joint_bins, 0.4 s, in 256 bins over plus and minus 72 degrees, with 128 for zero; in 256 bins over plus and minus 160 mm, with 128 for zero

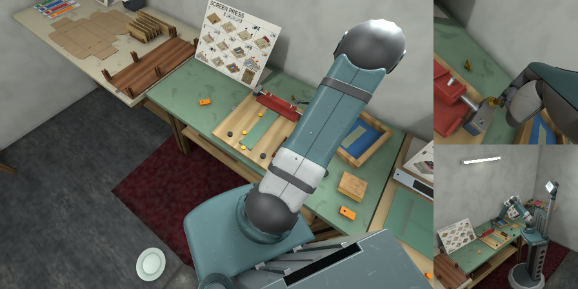R joints 55 42 113 -21 0, 411 -472 52, 10 -14 -99, 57 -80 17, 0, tips 21 44 80, 17 48 125, 6 44 74. Torso joints 695. Base. Camera 3 149 766, 47 -18 -87, -35 -94 0

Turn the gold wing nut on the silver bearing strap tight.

129 126 133 125 128 0 128 128 128 128 128 128 128 128 128 128 128 128 128
